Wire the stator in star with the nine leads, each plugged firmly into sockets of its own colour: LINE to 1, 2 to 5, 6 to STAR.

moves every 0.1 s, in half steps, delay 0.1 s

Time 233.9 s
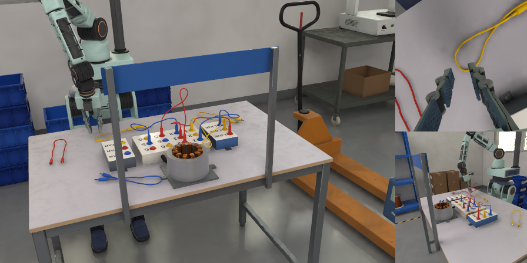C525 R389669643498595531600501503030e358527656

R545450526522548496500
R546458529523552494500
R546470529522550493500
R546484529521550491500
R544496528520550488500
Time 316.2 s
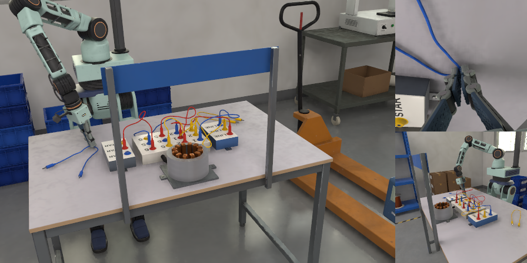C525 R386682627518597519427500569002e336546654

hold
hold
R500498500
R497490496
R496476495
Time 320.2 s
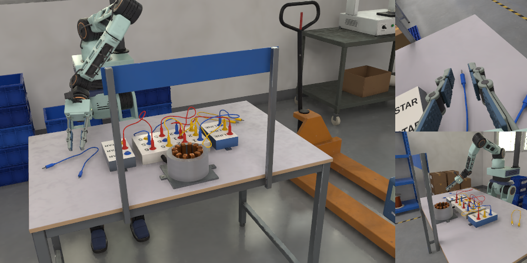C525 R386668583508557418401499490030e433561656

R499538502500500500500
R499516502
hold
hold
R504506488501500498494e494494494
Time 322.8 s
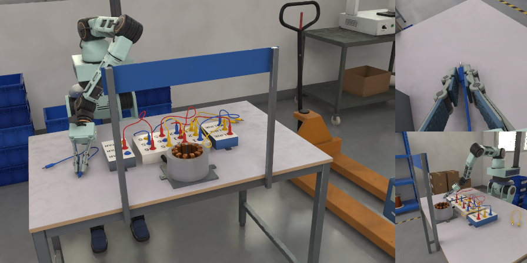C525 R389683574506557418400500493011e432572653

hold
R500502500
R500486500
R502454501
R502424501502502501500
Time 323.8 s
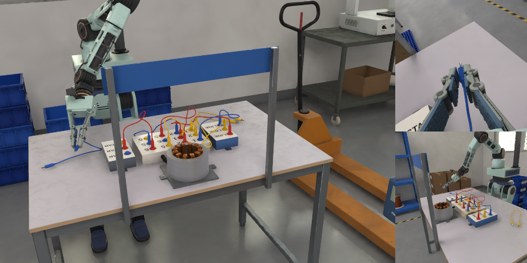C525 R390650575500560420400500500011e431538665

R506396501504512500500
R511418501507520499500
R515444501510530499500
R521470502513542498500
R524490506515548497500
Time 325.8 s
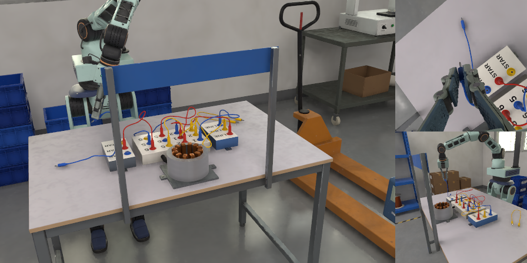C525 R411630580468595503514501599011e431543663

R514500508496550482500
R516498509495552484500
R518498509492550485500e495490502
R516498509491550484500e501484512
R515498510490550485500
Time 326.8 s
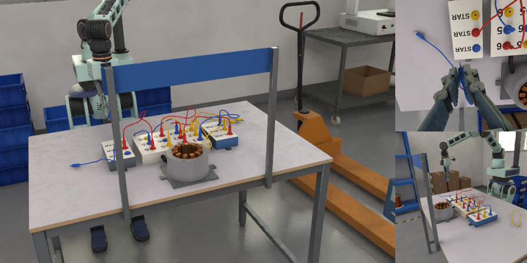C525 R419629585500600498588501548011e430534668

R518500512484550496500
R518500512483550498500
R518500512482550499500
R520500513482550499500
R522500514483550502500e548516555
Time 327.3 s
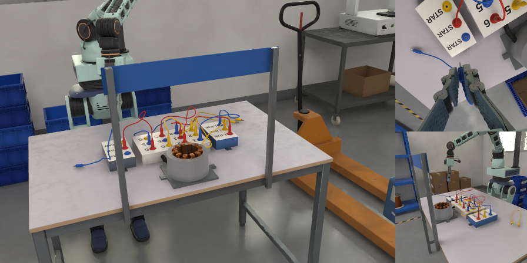C525 R425629589498598480600501496011e441531684

R521502511482552504500e557532555
R521502511483552507500e557542554
R522500510483550507500e555552550
R522502510485550508500
R524502511485550510500
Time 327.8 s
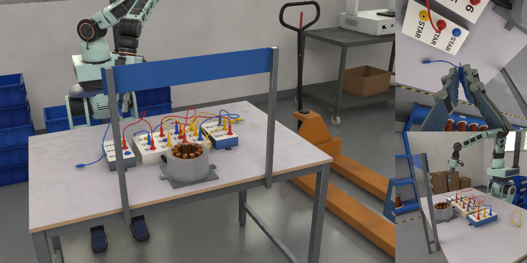C525 R432629592480593469586502449011e455543698

R525502509485552510500
R523502508486550513500
R523506508488550514500
R521522507491546513500e518584487
R518538505493540510500
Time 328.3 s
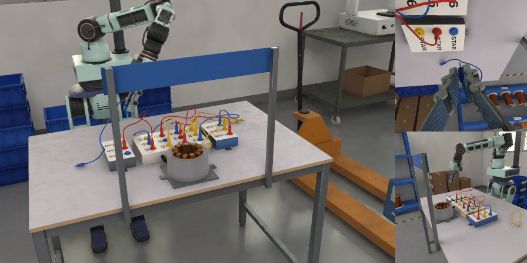C525 R438631594455585474553502416011e464565700

R512560502495530509500
R508572502497520505500
R504562502499512502500
R502536501
R502516501498502499500
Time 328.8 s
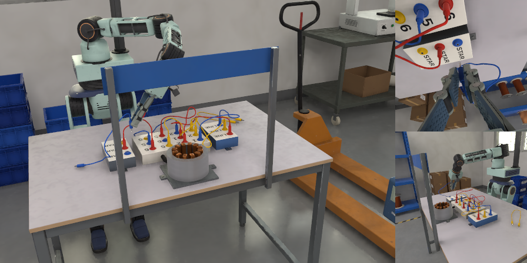C525 R440646595447582480538502407011e464578695

hold
R500500500
hold
hold
hold
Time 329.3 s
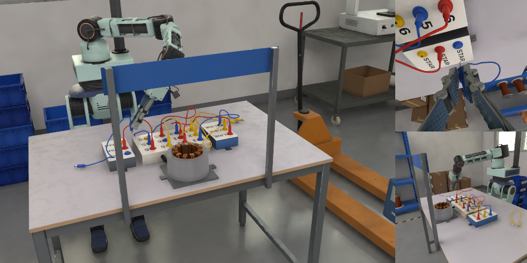C525 R440647595447582480537501407011e464578695

R495512497
R488528496498500499500
R482540495e501524503
R480546494e500530496
R480550494
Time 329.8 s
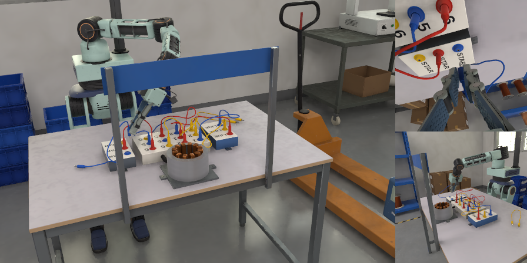C525 R437655594447582479537500407011e464583694

R482546495
R490534497
R496522498
R500516500
R500512500
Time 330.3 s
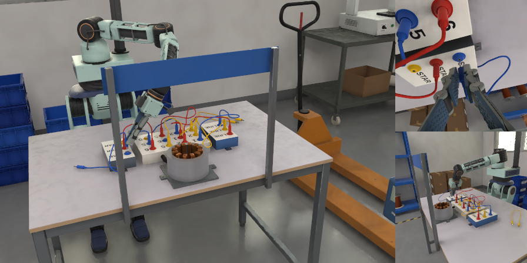C525 R435664593447582479537500407011e463587693

R500510500
R500508500
hold
hold
hold
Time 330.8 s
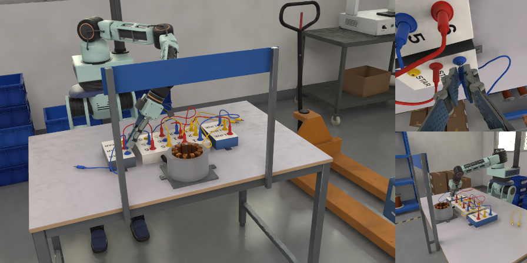C525 R435666593447582479537500407011e463588693

R500508500
R502516501
R502522501
R502524501
R502524501
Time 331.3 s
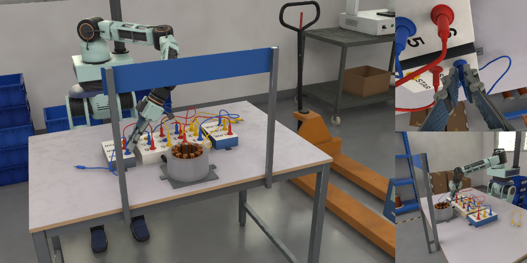C525 R435668593446582479537500407011e463590692

R502524501
R502518501
R502512501
R500502500
R500494500e501496503
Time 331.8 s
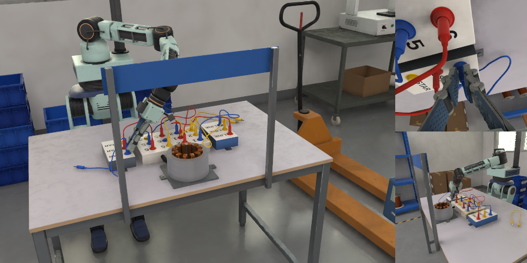C525 R435669593446582479537500407011e463590693

R499492502
hold
hold
R500496500
R500498500499500502510
R500500500499500502509
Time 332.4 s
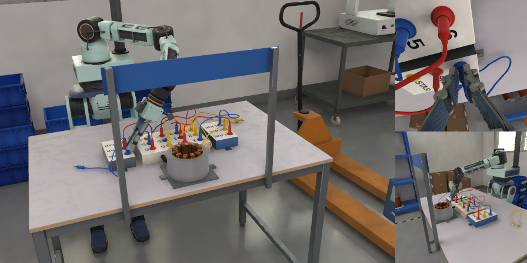C525 R435669593447582479537500407011e463590693

hold
hold
R500498500500500500504
R505492503
R511484506
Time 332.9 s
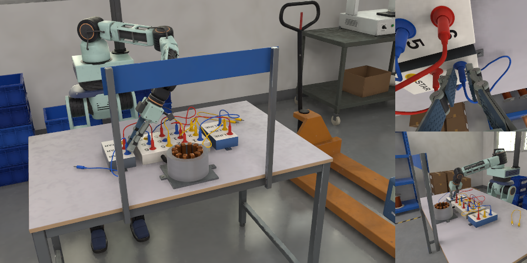C525 R435668593447582479537500407024e463590693

R520468509
R530450512
R538432514
R542420516501500498506e506462514
R534420514502494496500
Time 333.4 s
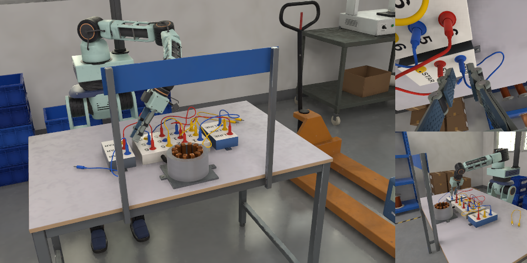C525 R442655596447582479537500407024e465582697

R521430511504486493500
R500448504508474486500
R480470499512464482500
R467486494513458480500
R465496493515456481500e477422488
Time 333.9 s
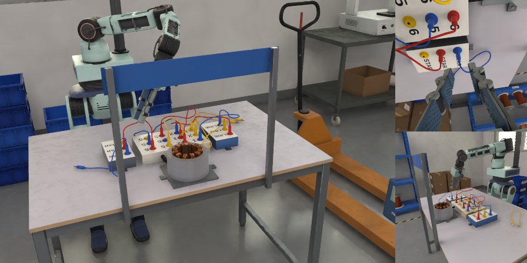C525 R443641597463589474558500418030e464561702

R465498490517456482500e467424469
R465498490519456481500e456426451
R465498490522454485500
R465498488523454487500
R466498486525454488500
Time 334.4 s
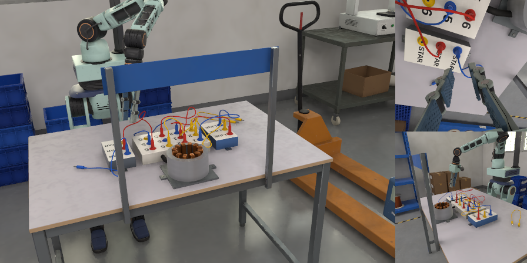C525 R433640595489598481586500450030e451543688

R466498486525454488500
R467500489525454491500
R467500489526454494500
R469500486527456496500e456526429
R469500486528456499500e460538431
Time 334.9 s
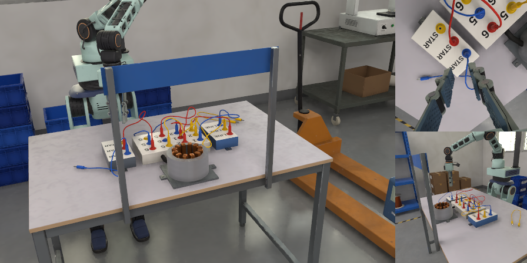C525 R424640591501600504600500491030e437542668

R470502488527454501500e459540437
R470502488526454503500e458546439
R470502488527454505500e460554444
R473504488526456507500e462560448
R473502488525456509500e466564457
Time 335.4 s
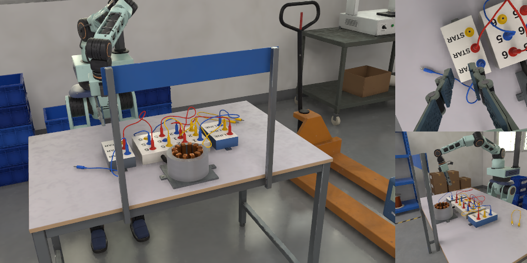C525 R416640588490595529594500534030e425556652

R473502490524456511500
R473504490522454514500
R473504490519454515500
R473502490520454518500
R472502492518456521500
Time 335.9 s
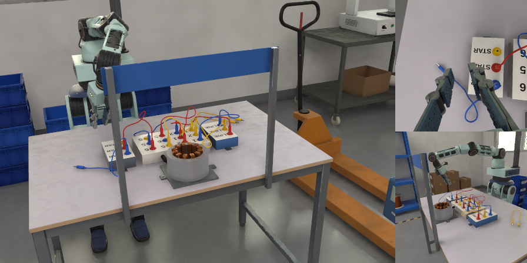C525 R408641585463585539571499570030e417574643

R472506492515456522500
R475506496514454521500
R475508496511456522500
R477514497508460523500
R481540497506468519500
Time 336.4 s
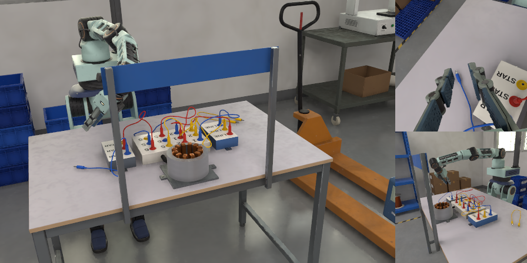C525 R401642584433569528536498593030e429580649

R486566497504478514500
R490588497502486508500e509560512
R496600498500492504500
R498594499498494504500
R497578501
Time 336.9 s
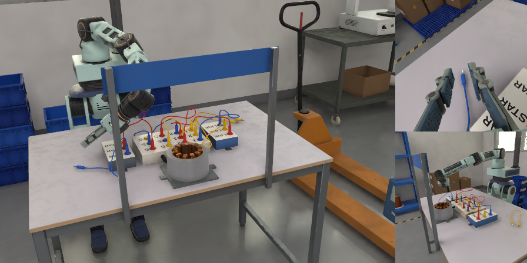C525 R398664583422561518521498598030e429596651

R497554501
R498530499
R501512498
R503504499
hold
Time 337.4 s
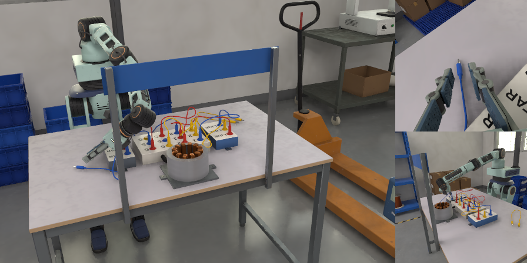C525 R398674583422561517520499598030e425602650

hold
hold
R491506500499500502494
R479512500496500503500
R468522501498500504500
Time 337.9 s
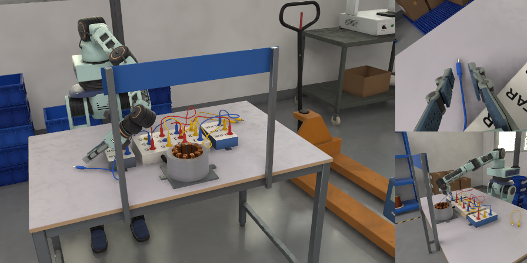C525 R396675583422561517520499598024e426602650

R463526501
R468526501
R481522501
R493516501
R498512499
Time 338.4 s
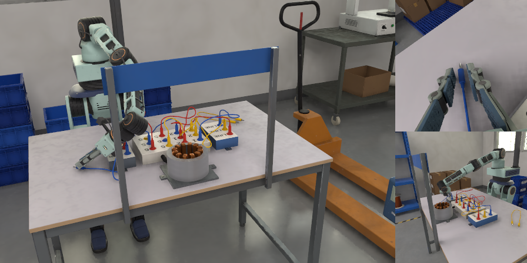C525 R389681583421560516520500598024e425605650

hold
hold
R500500500499500502476
hold
hold
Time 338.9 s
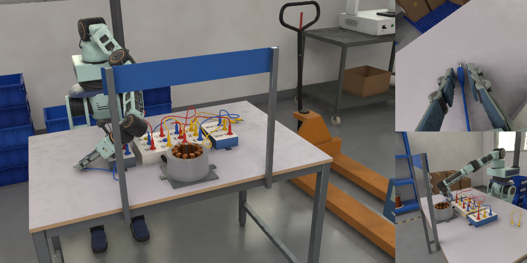C525 R389682583421560516520500598023e424606650

hold
hold
hold
R500502500
R500506500
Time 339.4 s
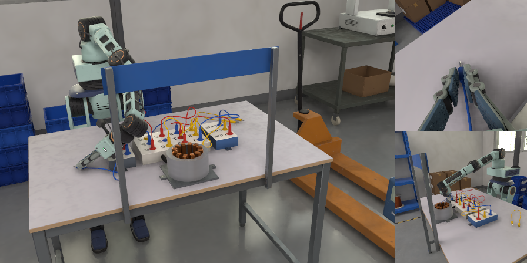C525 R389682583421560516520500598011e424606650

R500512500
R500514500
hold
R500514500501500498500
hold
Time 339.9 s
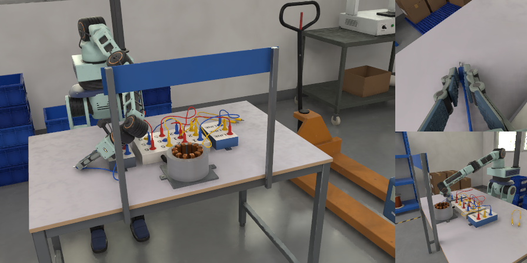C525 R389682583421559516520501598011e422607649

hold
R500502500
R500486500
R502452501
R504420502e554436522
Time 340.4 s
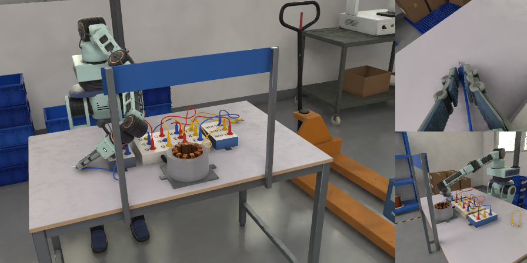C525 R389680583421559517521500598011e427602651

R506404501499500497500
R504394500499498497500
R505388503499498497500
R507388504
R507392504499500497500e517432518
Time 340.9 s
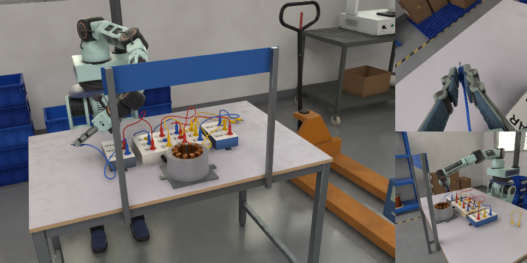C525 R390652584423562515519501598011e438579657

R511396506499498493500
R526418514498496483500
R543444521496492473500
R562470529493488462500
R573488537493486453500e509396564
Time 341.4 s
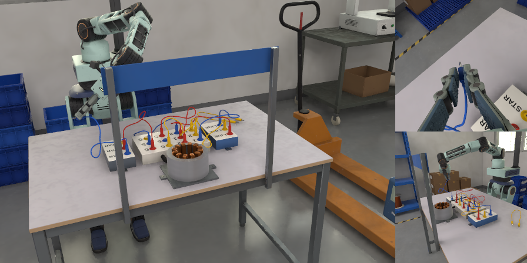C525 R396631587431572511516500599011e442560665

R578494540495484450500
R578496537496484448500
R576498536499486447500
R576498536501486448500e450418530
R574498535502484446500e446428521
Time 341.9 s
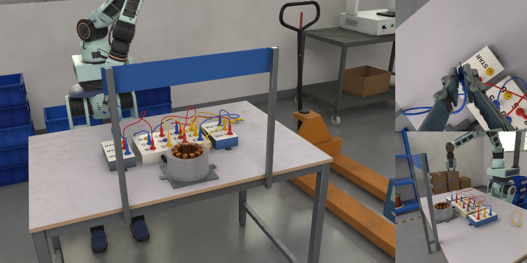C525 R419629598476597499500501600011e435527681

R574498535503484447500
R575498534505484448500
R575500534505484448500
R575500534508486447500e446480478
R573504533510486448500e458496468
